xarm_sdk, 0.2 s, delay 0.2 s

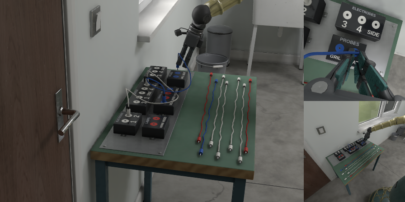R 814 -472 98, 31 -4 -95, -14 -99 0, 11. Camera 845 1581 802, 5 -91 -40, -100 -6 2
arm.set_servo_cartesian([814.0, -472.0, 98.0, 180.0, -18.2, -8.1])
arm.set_gripper_position(86)

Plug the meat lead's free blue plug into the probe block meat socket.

arm.set_servo_cartesian([813.3, -472.4, 95.5, 180.6, -18.6, -8.3])
arm.set_gripper_position(0)
